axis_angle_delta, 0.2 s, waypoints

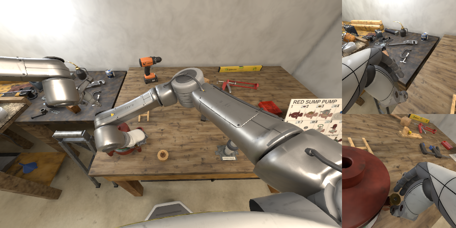R 468 126 93, 7 13 -99, 55 -83 -7, 31, tips 15 27 134, 25 74 136, 7 74 135, -11 43 71. L 625 298 261, 32 -28 -91, -67 -74 0, 31, tips 15 -27 134, 25 -75 135, 7 -74 135, -11 -44 71. Base. Camera 134 -7 689, 65 -9 -76, -14 -99 0

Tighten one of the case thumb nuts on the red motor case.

right position: -0.3 -0.5 2.0; rotation: 0.03 0.00 1.00 6.5; gripper: 3.1; thumb: 0.0 -0.1 0.0; index: 0.0 0.0 0.0; middle: 0.0 0.0 0.0; ring: 0.0 0.0 0.0
left position: 0.0 0.0 0.0; rotation: 0.99 -0.13 0.03 0.1; gripper: 3.1; thumb: 0.0 0.0 0.0; index: 0.0 0.0 0.0; middle: 0.0 -0.1 0.0; ring: 0.0 0.0 0.0
base: 0.0 0.0 0.0
